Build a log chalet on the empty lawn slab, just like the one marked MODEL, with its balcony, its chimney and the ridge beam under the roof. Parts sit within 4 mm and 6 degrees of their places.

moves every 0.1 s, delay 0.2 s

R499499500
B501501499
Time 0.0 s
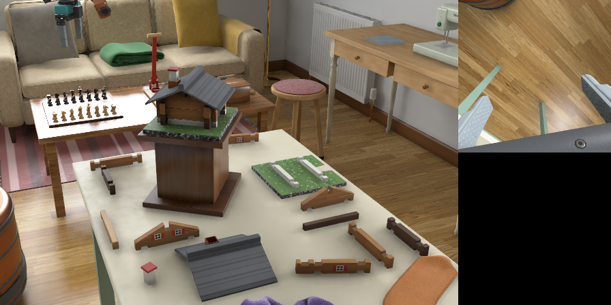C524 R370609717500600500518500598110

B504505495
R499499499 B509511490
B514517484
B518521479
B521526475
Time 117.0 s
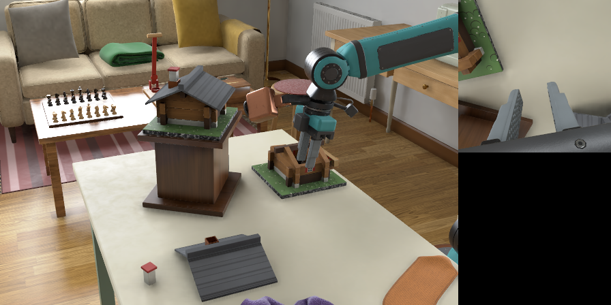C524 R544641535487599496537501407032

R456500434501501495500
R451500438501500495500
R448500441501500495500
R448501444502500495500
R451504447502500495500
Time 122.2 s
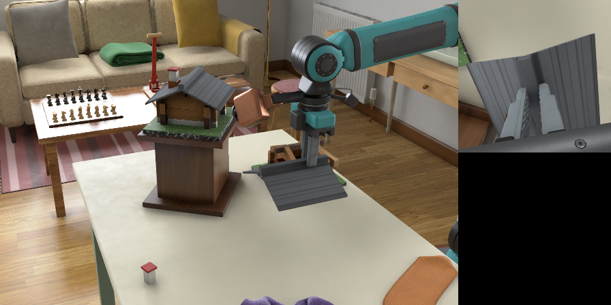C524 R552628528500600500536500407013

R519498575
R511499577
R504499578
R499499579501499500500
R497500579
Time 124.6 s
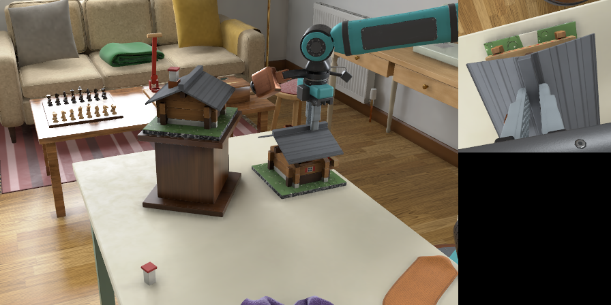C524 R559638594500600501537501407013

R502514500
R502512500
R501510500
R501508500
R501506500
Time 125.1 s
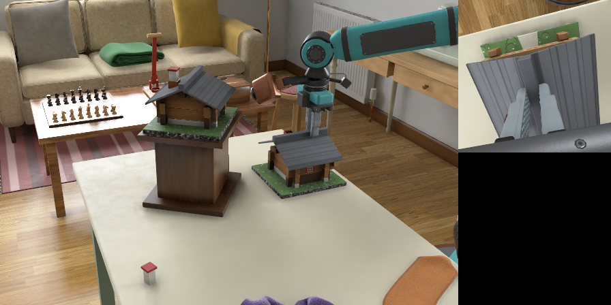C524 R560644594500600501537501407013

R501504499
hold
hold
R501499500
hold
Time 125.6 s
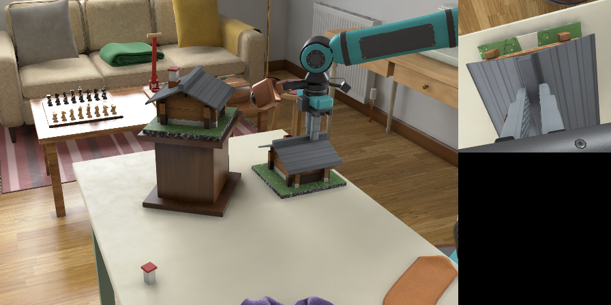C524 R560646594500600501537501407013

hold
R501499500500500500531
hold
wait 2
R501492498
R500480495
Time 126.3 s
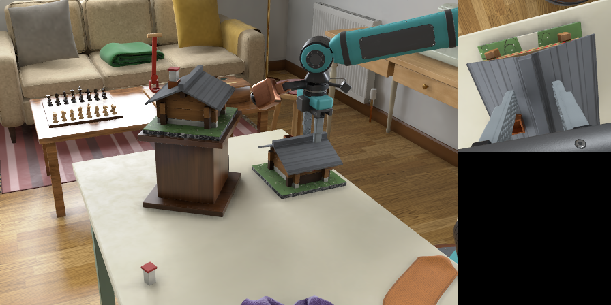C524 R560646594500600501537501407044

R499472480500502500500
R496472457500504500500
R494480436500506500500
R493489424500507500500
R492495420499507501500
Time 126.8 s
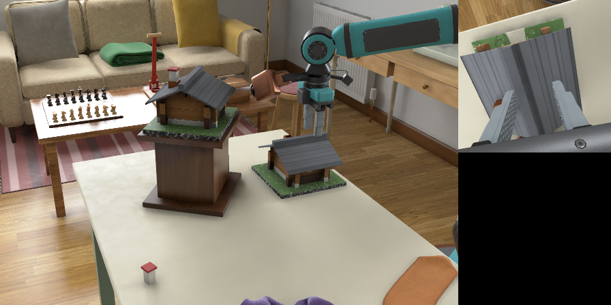C524 R558637582500600501533501406044

R492498418499507501500
R492499417499508500500
R490500417499508500500
R486500418499509500500
R480500420499511500500
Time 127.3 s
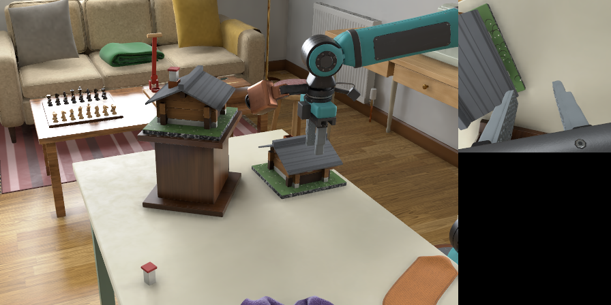C524 R553636543500600501521501402044

R473499422499513500500
R465500425499514500500
R457500430499516500500
R449500436499518500500
R442500443499520501500
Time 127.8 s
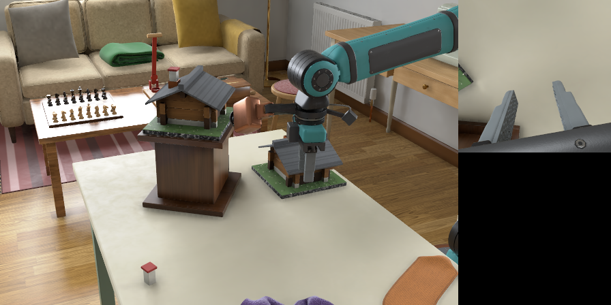C524 R538636511500600501501501400044

R436500450499521501500
R431500458499521501500
R427499464499522500500
R424499469500522500500
R423499473500522500500
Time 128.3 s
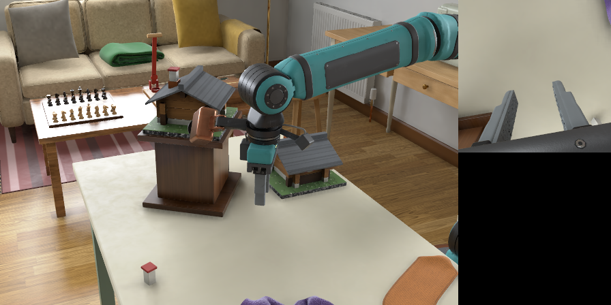C524 R512636492500600500472500404044

R422500475500522501500
R422501476499523501500
R425510477499522501500
R431524479500520501500
R444538484500516500500
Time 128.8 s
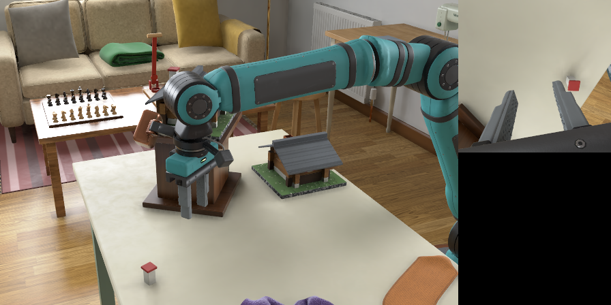C524 R474638480500600500439500421044

R462547490500511500500
R479545496499506500500
R492535499499503501500
R498522501
R500510501
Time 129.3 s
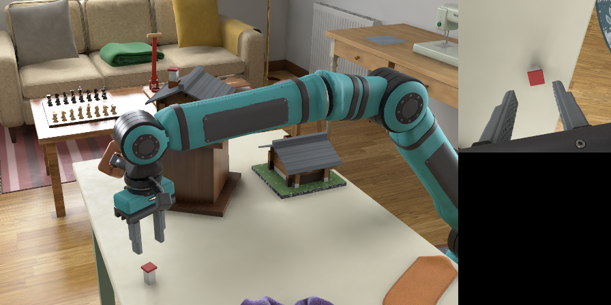C524 R461656476500600500429500430044

hold
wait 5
R501498502
hold
hold
hold
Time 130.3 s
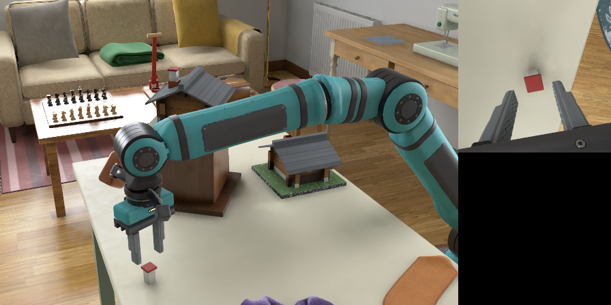C524 R461658476500600500429500430044

R501504501500501500500
R501510501
R501517501500501500500
R501520501500501500500
R501518501
R501513501
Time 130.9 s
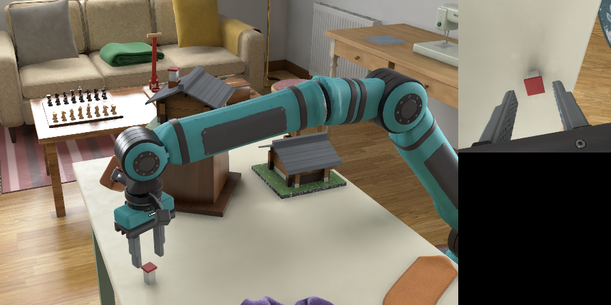C524 R461662476500600500428500431044

R501507501
hold
hold
hold
R500498501500500500460
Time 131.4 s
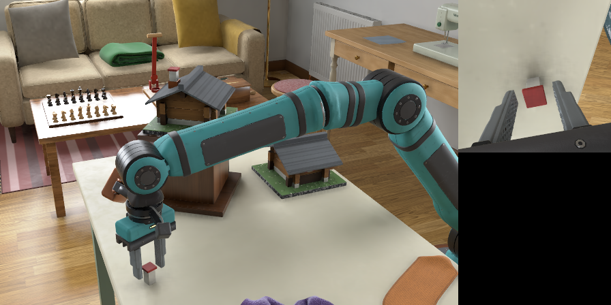C524 R461667476500600500428500431044

R500498501500500500460
R501499501500500500468
R501499501
R501496501
R501485501
R503472502
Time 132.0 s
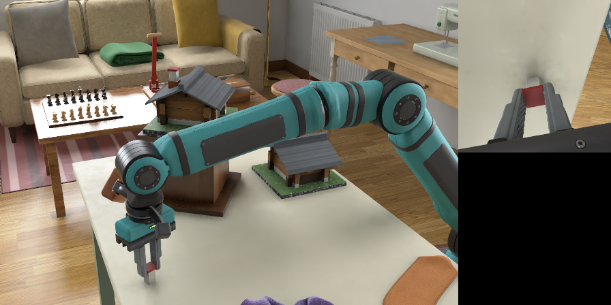C524 R461667476500600500428500431023

R513464504501501501500
R526465508501502502500
R545471512502502503500
R560478517503503503500
R570482519504503504500
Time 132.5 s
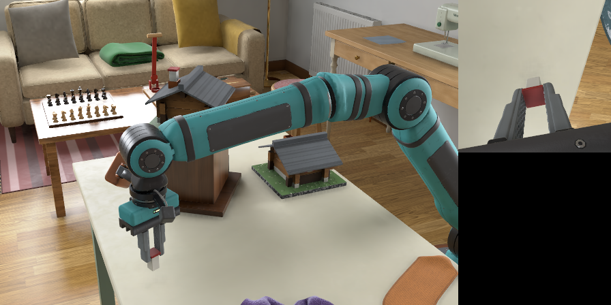C524 R466656477499600501427500432023

R574483520504503504500
R574483520504503504500
R574483522503504503500
R571483526503504503500
R569483533503503502500
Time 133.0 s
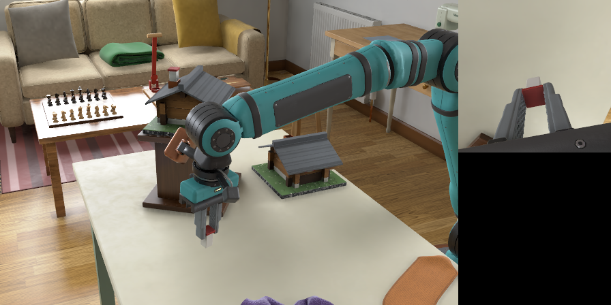C524 R496648485492599507423499436023

R564483541503502502500
R560482548
R555482554502501500500
R552482557502502500500
R545483561501505500500
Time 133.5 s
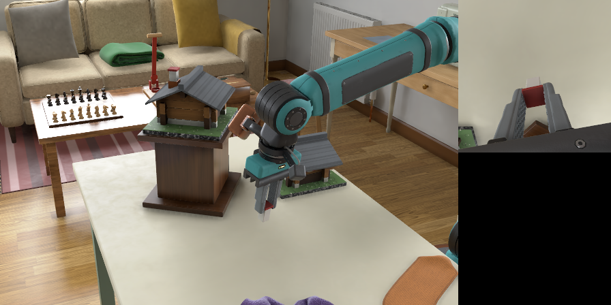C524 R525641501489599511421498439023

R537484566499508500500
R527485571498509500500
R520487574498509499500
R516487576499509499500
R514487576499509499500
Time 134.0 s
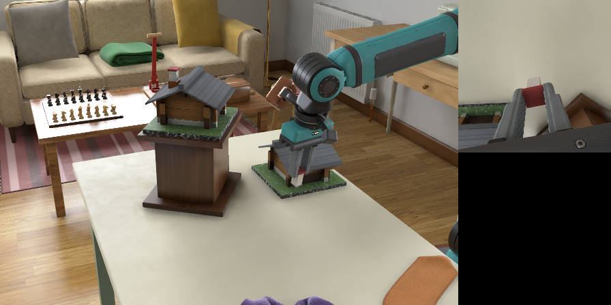C524 R542635529490599510416497446023

R510488576498507498500
R505491577498506498500
R499493577497505497500
R496494578497504497500
R494495577496504496500
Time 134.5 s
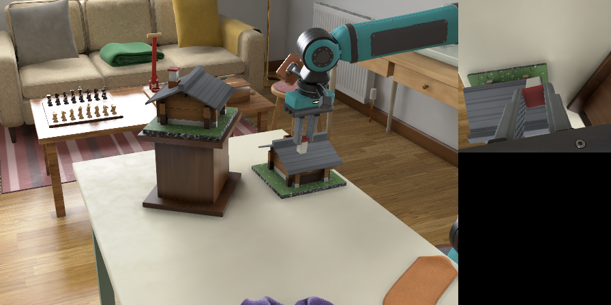C524 R547630565494600507410498457023

R493497575496504497500
R493503565497504497500
R494509552498503498500
R496515532499502498500
R498517516
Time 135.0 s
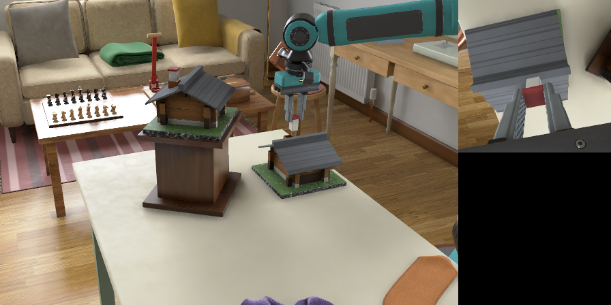C524 R545630593499600501408499462023

R500512505
R500505501
hold
hold
hold
